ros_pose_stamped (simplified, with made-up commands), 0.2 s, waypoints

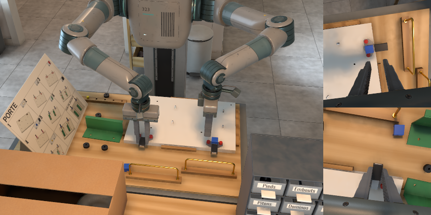R 673 12 864, 0 0 -100, 0 -100 0, 24. L 657 261 932, 0 0 -100, 100 1 0, 32. Base. Camera 1726 241 1935, -76 -11 -65, -14 99 -1
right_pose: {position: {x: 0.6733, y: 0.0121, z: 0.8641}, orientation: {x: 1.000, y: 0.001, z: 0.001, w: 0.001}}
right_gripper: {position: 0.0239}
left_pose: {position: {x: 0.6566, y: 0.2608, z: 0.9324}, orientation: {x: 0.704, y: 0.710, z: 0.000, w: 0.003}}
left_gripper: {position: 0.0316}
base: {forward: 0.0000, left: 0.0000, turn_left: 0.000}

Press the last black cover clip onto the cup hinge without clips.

right_pose: {position: {x: 0.6722, y: 0.0120, z: 0.8477}, orientation: {x: 1.000, y: 0.001, z: -0.001, w: 0.001}}
right_gripper: {position: 0.0001}
left_pose: {position: {x: 0.6568, y: 0.2607, z: 0.9321}, orientation: {x: 0.705, y: 0.710, z: 0.000, w: 0.002}}
